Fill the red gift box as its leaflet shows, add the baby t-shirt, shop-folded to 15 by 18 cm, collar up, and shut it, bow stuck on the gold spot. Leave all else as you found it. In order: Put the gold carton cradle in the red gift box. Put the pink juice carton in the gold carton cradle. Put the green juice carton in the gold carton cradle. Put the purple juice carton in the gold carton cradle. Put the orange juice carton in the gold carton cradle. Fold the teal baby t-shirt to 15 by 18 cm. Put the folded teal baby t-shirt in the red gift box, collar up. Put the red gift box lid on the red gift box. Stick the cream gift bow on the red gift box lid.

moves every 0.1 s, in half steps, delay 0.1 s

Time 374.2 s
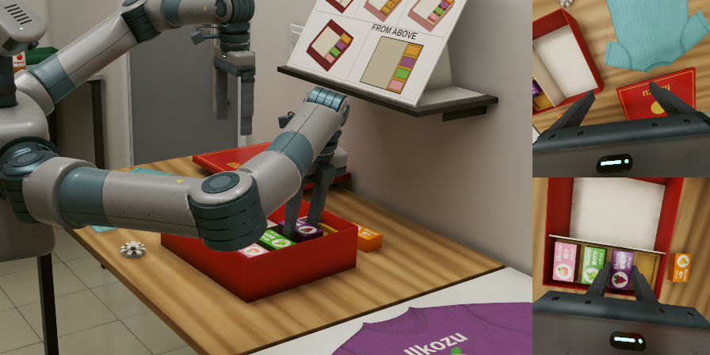C519 R519657620487597520581499559046e485612536 L485626700500600500458500591128e426574760

hold
R497502500
hold
hold
R497498500500500500507
hold
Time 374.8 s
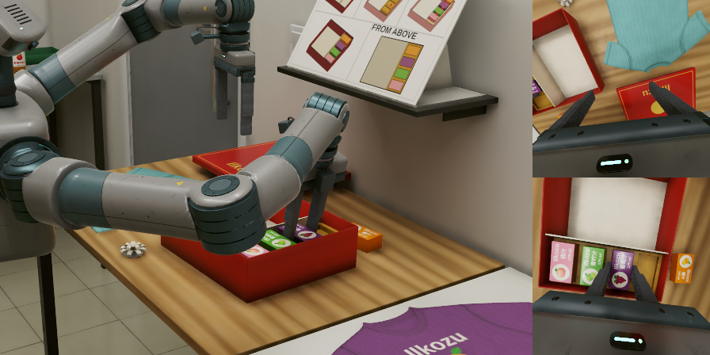C519 R519659620486597520581499559046e485612535 L485626700500600500458500591128e426574760

hold
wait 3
R497488500
R497476500
R497464503
R497456503
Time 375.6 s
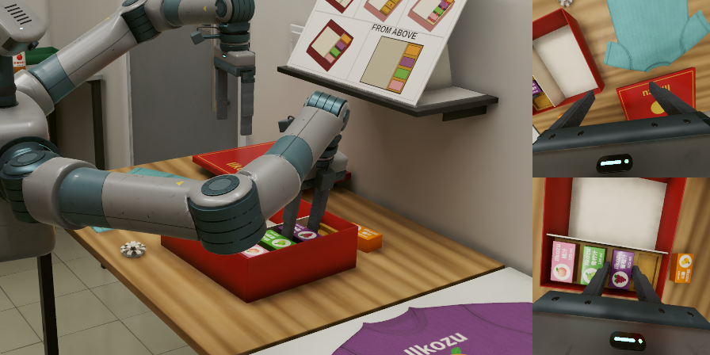C519 R519657620486597520581499559053e485612535 L485626700500600500458500591128e426574760

R497456503
R497458503500500500503
R504464511507500498500e502484507
R510466519514500496500
R520468531524498494500
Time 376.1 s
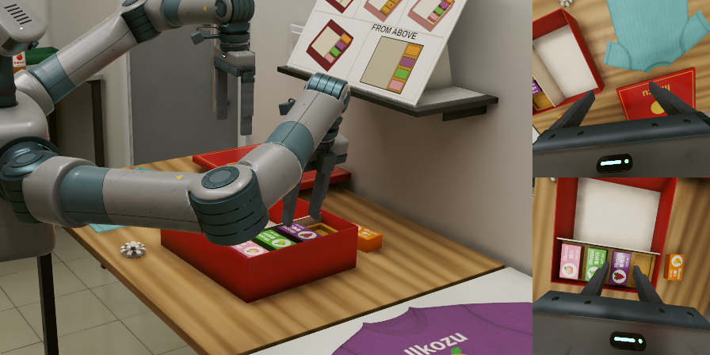C519 R519648621487597522581498559056e485608537 L485626700500600500458500591128e426574760

R527468542532496494505
R536472550538496493500
R539474556542494492500
R543476554545494491500
R544478550545494491503
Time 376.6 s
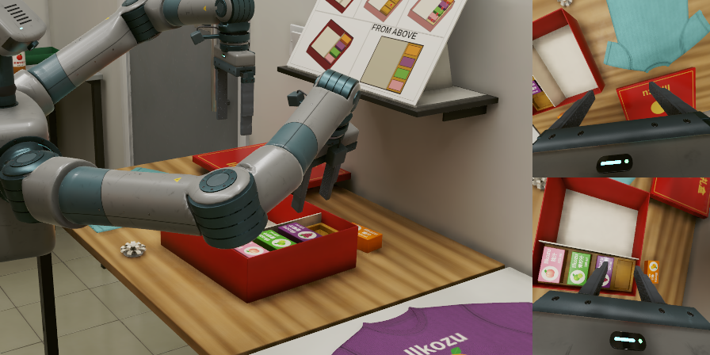C519 R525643629490590542579482558061e485610536 L485626700500600500458500591128e426574760

R545484542542494492500
R548488537539492492500
R550494531539490492500
R551498529539488492500
R551504526535488493500
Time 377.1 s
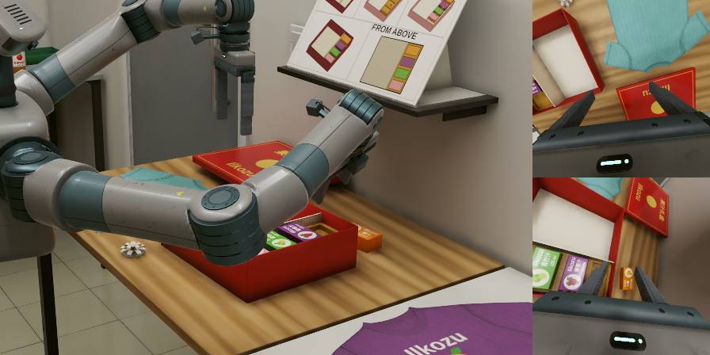C519 R536640638491574567574460554064e485617535 L485626700500600500458500591128e426574760

R548510527527490497503e520526528
R547526531516490503500
R543544535506490508500
R535560539501490511500
R528568538497492513500
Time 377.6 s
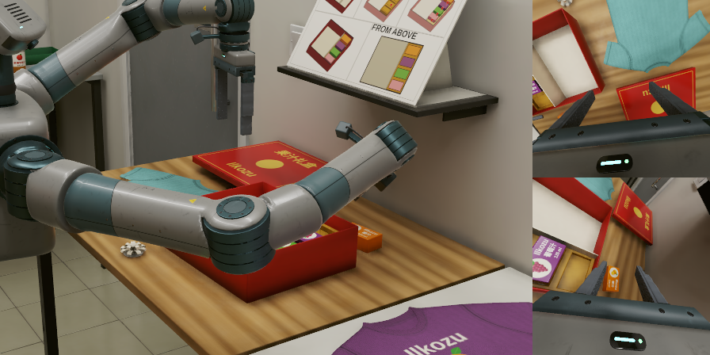C519 R547644644485560578569450552067e490623542 L485626700500600500458500591128e426574760

R518562531490492515500
R509556526484494515503
R504546522476496516500
R500542518470498516500
R497530513468498515500
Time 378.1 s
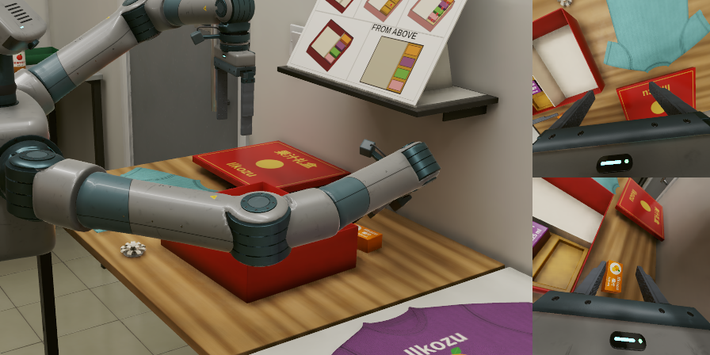C519 R552658651473564572571463559070e498626557 L485626700500600500458500591128e426573760

R493522508472498510500
R495510503483500507500
R496502502492500503500
hold
hold
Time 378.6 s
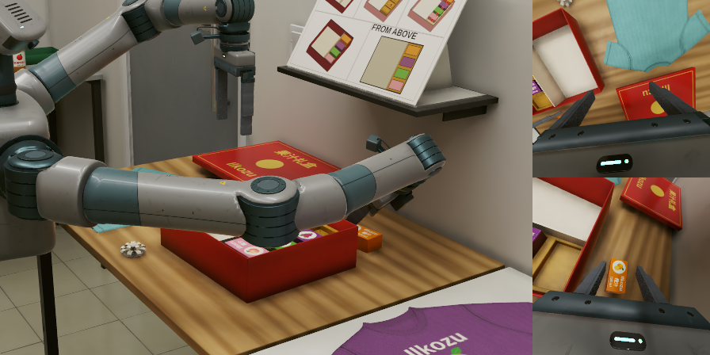C519 R551663652467572561573479565070e501623567 L485626700500600500458500591128e426573760

hold
R496502502497500503497
R497508500495500506496
R497516500491500511497
R498522499490500515500
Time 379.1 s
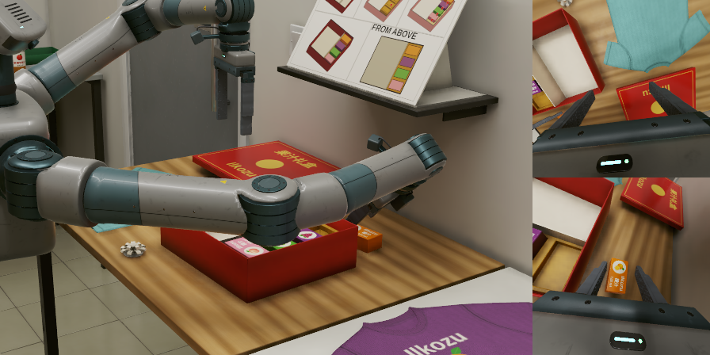C519 R551664652465573559573482565064e502623570 L485626700500600500458500591128e426573760

R497524500487500518497
R497524500487500518500
R497520500488500516497
R497514500492500512500
R497506500495500506500
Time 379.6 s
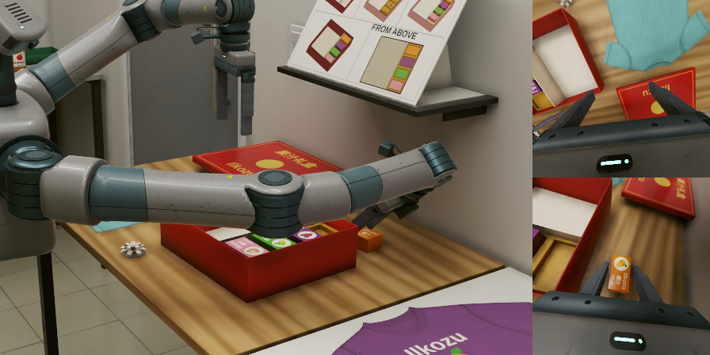C519 R552669652456572553575496566058e504624579 L485626700500600500458500591128e426573760

hold
hold
hold
R496498502500500500497
hold
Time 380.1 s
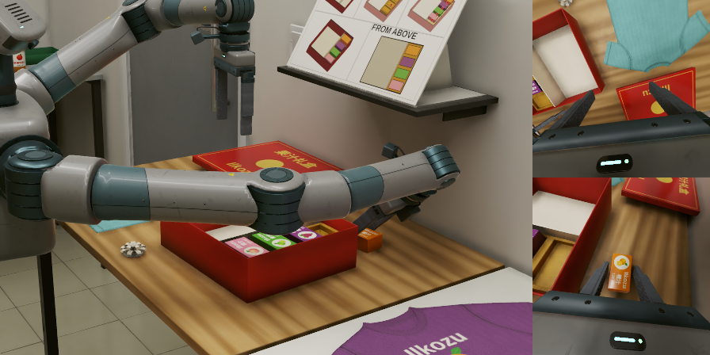C519 R552670652454572552575500566058e504625582 L485626700500600500458500591128e426573760

R496498502500500500497
hold
R496498499500500500497
hold
R497498500500502500497
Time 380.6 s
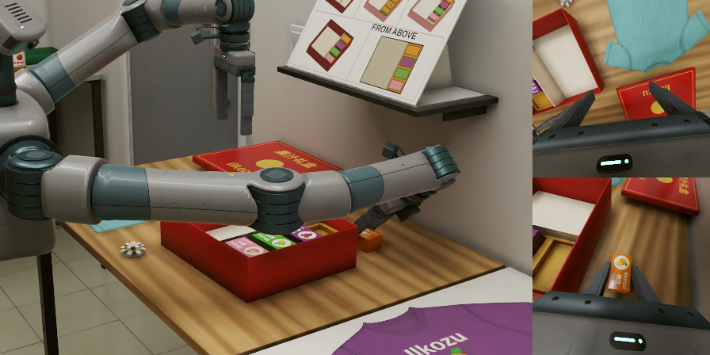C519 R552670652454572552575500566049e504625582 L485626700500600500458500591128e426573760

R496496502
R496496502500500500497
hold
hold
hold
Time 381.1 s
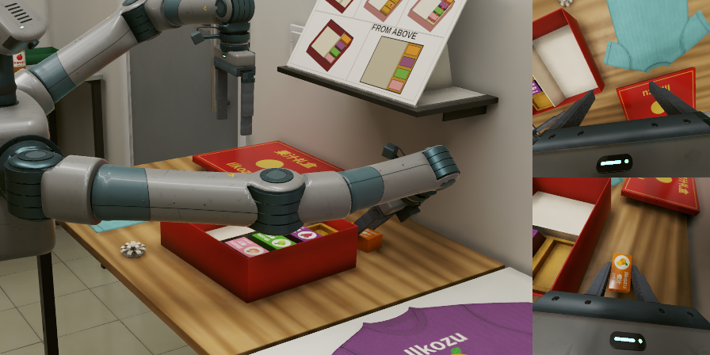C519 R552670652454572552575500566046e504625582 L485626700500600500458500591128e426573760

R497494500
R497490500
R496482502501500498500
R494474500505502494500
R496466499513502485500
R497460495521504476500
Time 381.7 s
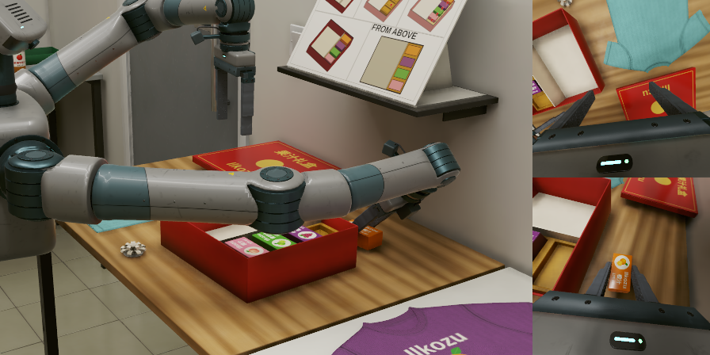C519 R552667652456572553575498566046e504624578 L485626701500600500458500591128e426573760

R495454493528504471500e477500405
R492448491534504471500e474502402
R491442486536504471500
R489438482538504472500
R484434476531504477500
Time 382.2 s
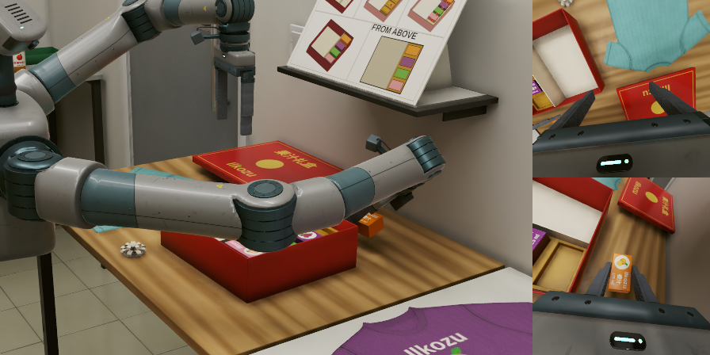C519 R551658650472566570573468560046e497624556 L485626700500600500458500591128e426574760

R477432469523504483500
R466430462514504491500
R455432455507504495500
R447444454499504502500
R445458454493504508500
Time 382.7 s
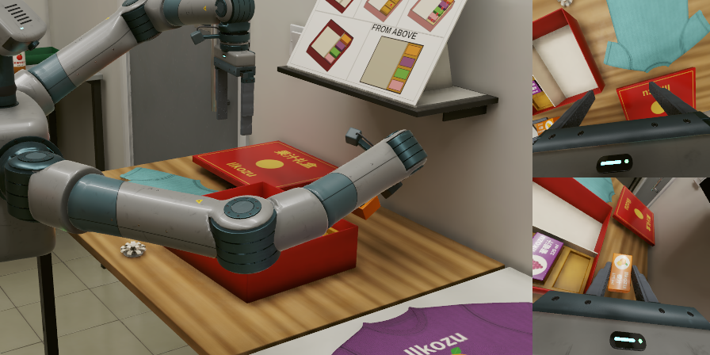C519 R546645644481559579571453552046e491624543 L485626700500600500458500591128e426574760

R445476457484504515500
R446486458477504523500
R452492463471502527500
R458498469468500530500
R466510475467500535500e521474534
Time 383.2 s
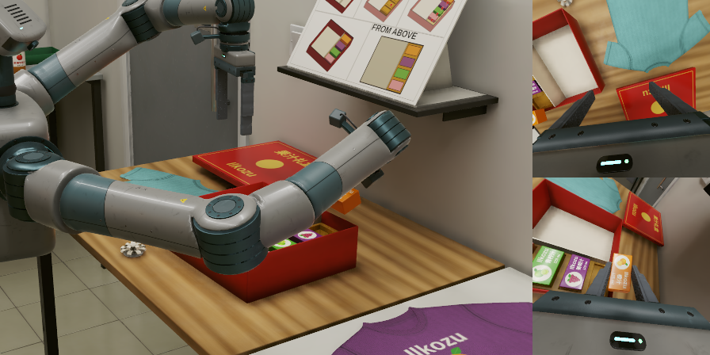C519 R535640633475566570578471555046e487619537 L485626700500600500458500591128e426574760

R472524481468500533500
R479532487473500527500
R485536492481500518500
R493534496491500511500
R497532500
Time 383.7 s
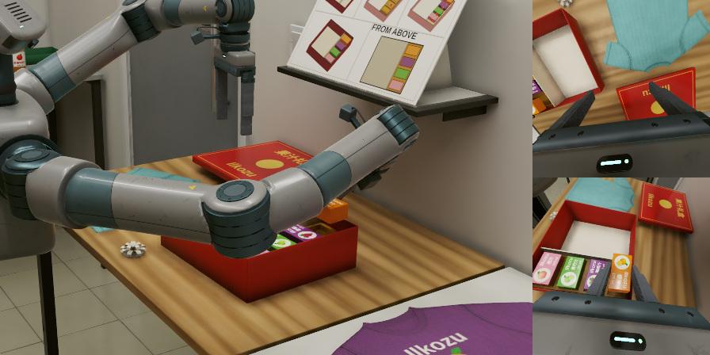C519 R530646630461572557581499558046e490617542 L485626700500600500458500591128e426573760

R500526503
R502518504
R500508503
hold
hold
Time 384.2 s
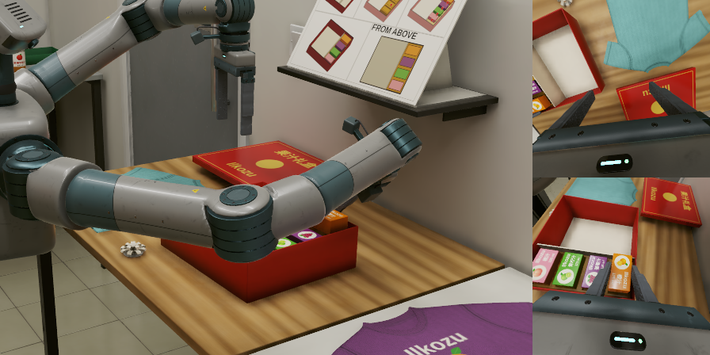C519 R531651630460572556581500558046e490619542 L485626700500600500458500591128e426573760

hold
R499498502
hold
R499500502
R497502500
R497506500
R497508500
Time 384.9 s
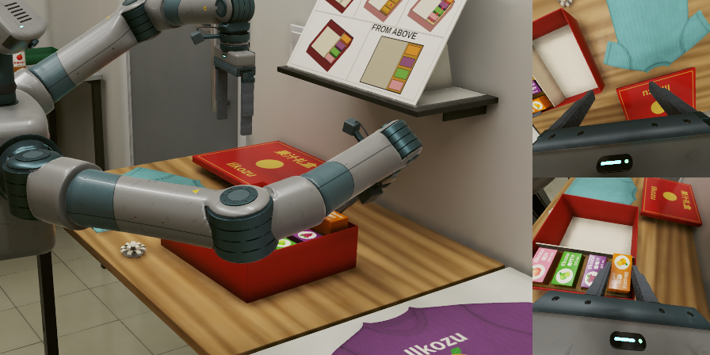C519 R531651630460572556581500558046e490619543 L485626700500600500458500591128e426573760

R497512500
R497514500
R497516500
R497518500
R497516500
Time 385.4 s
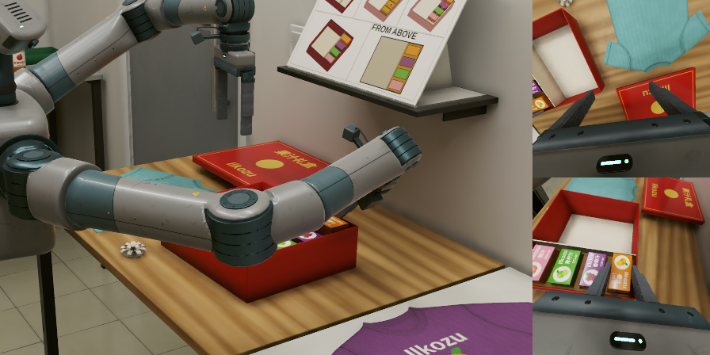C519 R531655630460572556581500558046e490621542 L485626700500600500458500591128e426573760

R497514500
hold
R496502502
hold
hold
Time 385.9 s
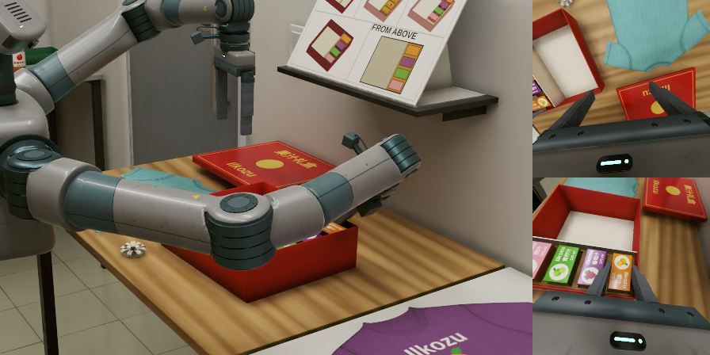C519 R531657630460572556581500558046e490622542 L485626700500600500458500591128e426573760

R496500502500500500505
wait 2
R499498502
R499496502
R499490502
R499482502
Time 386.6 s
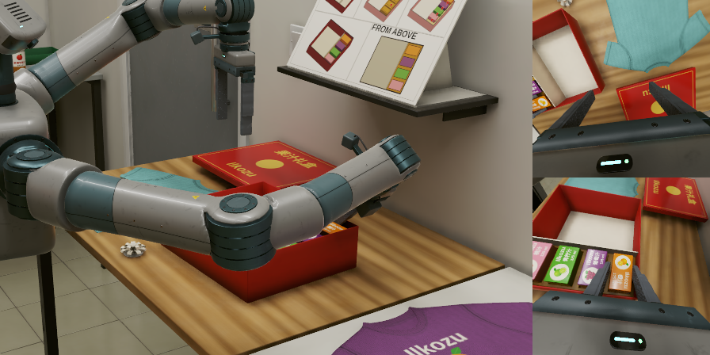C519 R531658630460572556581500558051e490622542 L485626700500600500458500591128e426573760

R499472502
R496464502
R496460502
R494458500498500499497
R489456498495500496500
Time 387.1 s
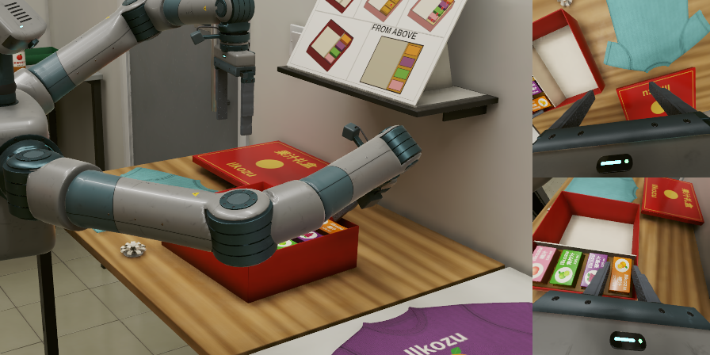C519 R531653630460572556581500558051e490620542 L485626700500600500458500591128e426573760

R478454494492500493497
R465454488487502491500e488466487
R455456484482502487497
R454462483482504487500
R459468486484502488500
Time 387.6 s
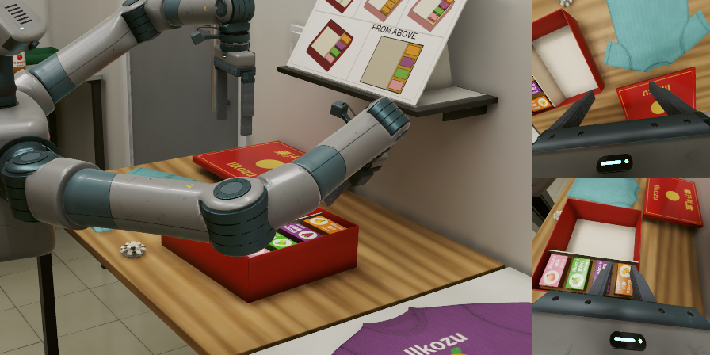C519 R525643628465579550582500557042e487613539 L485626700500600500458500591128e426574760

R473480492490502494500
hold
hold
R497498500500500500497
R497498500500500500497
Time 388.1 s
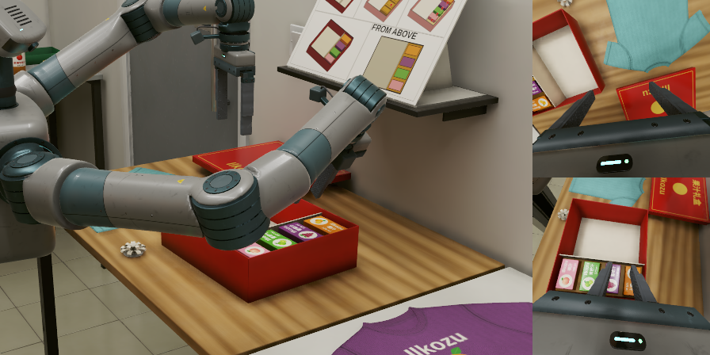C519 R521640626469583546583500556042e486611537 L485626700500600500458500591128e426574760

hold
hold
hold
B497501501
B487503505
B473506511
